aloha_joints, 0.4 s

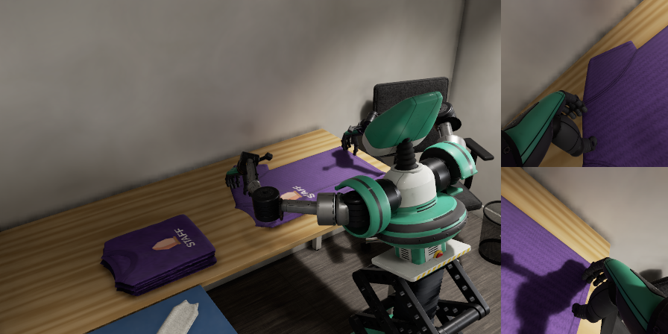R joints -53 133 48 76 91 -36 34, 701 -319 40, 1 1 -100, 100 -1 1, 49, tips 15 15 125, 21 79 125, 4 79 125, -13 80 122, -28 82 109. L joints 97 47 -83 74 65 -57 31, 713 278 39, 0 2 -100, -100 3 0, 50, tips 15 -15 124, 21 -80 125, 4 -80 125, -13 -81 122, -28 -82 109. Torso joints 145. Base. Camera -885 1182 1209, 74 -44 -50, -53 -85 -4
[1.686, 0.817, -1.449, 1.291, 1.141, -0.991, 0.533, 0.52, 0.015, -0.015, 0.124, 0.021, -0.080, 0.125, 0.004, -0.080, 0.125, -0.013, -0.081, 0.122, -0.028, -0.082, 0.109, -0.920, 2.329, 0.842, 1.335, 1.583, -0.635, 0.600, 0.51, 0.015, 0.015, 0.125, 0.021, 0.079, 0.125, 0.004, 0.079, 0.125, -0.013, 0.080, 0.122, -0.028, 0.082, 0.109, 0.145, 0.000, 0.000, 0.000]

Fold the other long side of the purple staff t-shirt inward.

[1.659, 0.775, -1.446, 1.221, 1.135, -0.954, 0.512, 0.52, 0.015, -0.014, 0.124, 0.021, -0.079, 0.126, 0.004, -0.080, 0.125, -0.013, -0.080, 0.122, -0.028, -0.083, 0.109, -0.977, 2.366, 0.851, 1.265, 1.609, -0.605, 0.573, 0.52, 0.015, 0.015, 0.125, 0.021, 0.079, 0.125, 0.004, 0.078, 0.125, -0.013, 0.080, 0.121, -0.028, 0.082, 0.109, 0.145, 0.000, 0.000, 0.000]
